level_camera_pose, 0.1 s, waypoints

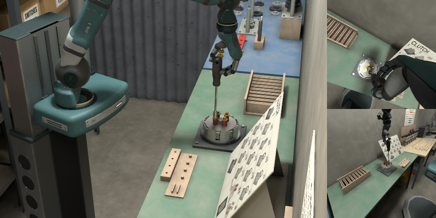R 165 744 1566, -51 80 32, 68 60 -42, 37, tips 15 21 124, 24 71 125, 6 74 125. Base. Camera 1041, -1 50 86, 100 2 0
R541686641449580532568560458037t500500500i500500500m500500500 B500500500

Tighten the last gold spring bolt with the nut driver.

R541686641471580553538560430023t500509499i500495499m500493498
